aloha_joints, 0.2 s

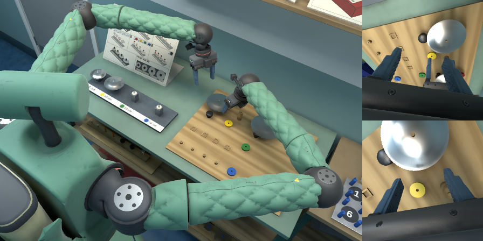R joints 95 53 -99 107 96 -67 -17, 779 -217 84, 10 28 -95, 94 -34 0, 70. L joints 100 25 -93 97 108 -79 135, 752 -79 204, -10 -23 -97, 90 -44 2, 70. Torso joints 590. Base. Camera -149 -531 1124, 54 34 -77, 57 -82 4
[1.748, 0.431, -1.625, 1.691, 1.890, -1.377, 2.350, 0.64, 1.654, 0.925, -1.733, 1.869, 1.674, -1.167, -0.304, 0.63, 0.590, 0.000, 0.000, 0.000]

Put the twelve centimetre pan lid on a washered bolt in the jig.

[1.710, 0.399, -1.640, 1.577, 1.881, -1.357, 2.296, 0.64, 1.654, 0.924, -1.733, 1.870, 1.675, -1.167, -0.303, 0.63, 0.589, 0.000, 0.000, 0.000]
